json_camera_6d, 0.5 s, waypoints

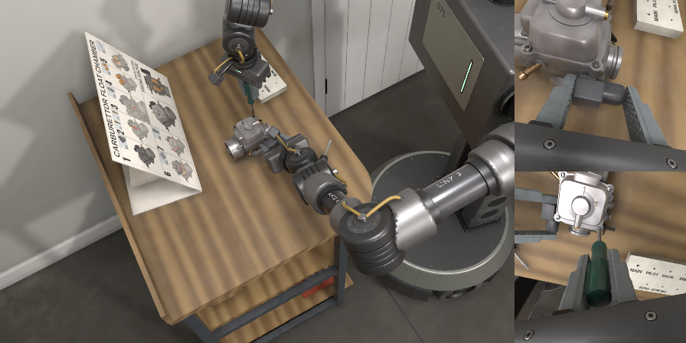R -17 -198 1302, 11 48 87, -82 -44 35, 18. L 43 -74 1373, -32 -32 89, 87 -48 15, 50. Base. Camera 1989, -12 -49 -86
{"right": {"position": [-0.017, -0.198, 1.302], "rotation": [-0.558, 0.754, -0.347, -0.822, -0.445, 0.355], "gripper": 0.018}, "left": {"position": [0.043, -0.074, 1.373], "rotation": [-0.377, -0.820, -0.431, 0.868, -0.475, 0.146], "gripper": 0.050}, "base": [0.000, 0.000, 0.000]}

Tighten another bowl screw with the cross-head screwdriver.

{"right": {"position": [-0.015, -0.192, 1.301], "rotation": [-0.966, -0.142, 0.214, 0.227, -0.862, 0.452], "gripper": 0.008}, "left": {"position": [0.042, -0.074, 1.373], "rotation": [-0.370, -0.821, -0.436, 0.872, -0.468, 0.142], "gripper": 0.041}, "base": [0.000, 0.000, -0.001]}
